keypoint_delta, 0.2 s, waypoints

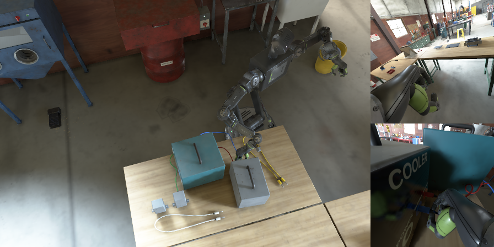R 287 1992 821, -4 85 -52, -99 -9 -7, 0, tips 17 37 106, 19 55 108, 7 44 66, -10 42 58, -22 42 52. L 1003 1703 1352, 1 91 -42, -81 26 53, 15, tips 17 -26 107, 17 -68 108, 6 -43 75, -10 -40 67, -21 -39 59. Base. Camera 2040, -5 86 51, 100 6 0

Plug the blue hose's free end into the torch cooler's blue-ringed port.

R500500501515501500484498498t500488502i498514500m499499508r500499505l501497508 L500500500504499498496501503t500500500i500500500m500500500r500500500l500500500 B500500500
